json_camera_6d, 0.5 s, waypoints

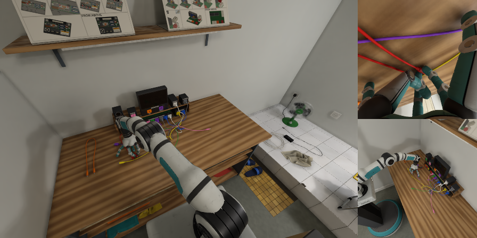R -315 242 993, 16 88 45, 48 33 -81, 27, tips 0 28 100, 110 -36 130, 13 14 148, -8 16 147, -112 -36 129. Base. Camera 865, 0 -73 -68
{"arm": {"position": [-0.315, 0.242, 0.993], "rotation": [0.861, -0.345, 0.373, 0.483, 0.326, -0.813], "gripper": 0.027, "thumb": [0.000, 0.028, 0.100], "index": [0.110, -0.036, 0.130], "middle": [0.013, 0.014, 0.148], "ring": [-0.008, 0.016, 0.147], "little": [-0.112, -0.036, 0.129]}, "base": [0.000, 0.000, 0.000]}

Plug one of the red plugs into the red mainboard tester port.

{"arm": {"position": [-0.314, 0.239, 0.991], "rotation": [0.861, -0.345, 0.374, 0.484, 0.327, -0.812], "gripper": 0.021, "thumb": [0.000, 0.028, 0.099], "index": [0.112, -0.036, 0.130], "middle": [0.006, 0.010, 0.145], "ring": [-0.012, 0.010, 0.145], "little": [-0.112, -0.036, 0.129]}, "base": [0.000, 0.000, 0.000]}
